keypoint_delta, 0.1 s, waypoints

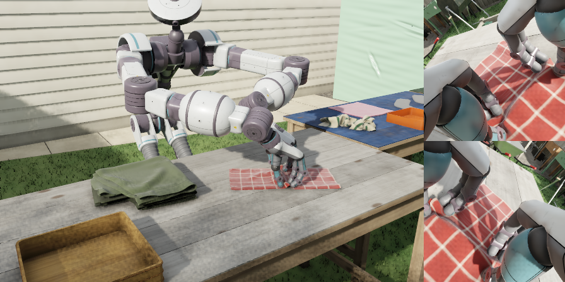R 245 562 1172, 1 100 -1, 97 -1 25, 20, tips 21 37 154, 30 77 155, 6 76 155. L 247 562 1307, -1 100 0, -95 -1 32, 20, tips 21 -36 154, 30 -76 154, 6 -77 155. Base. Camera 1383, -1 33 94, 100 2 0

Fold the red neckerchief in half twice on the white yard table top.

R503506500504500501492500499t500507497i500494499m500497499 L501505501507501498497500502t501493497i499503499m500503499 B500500500
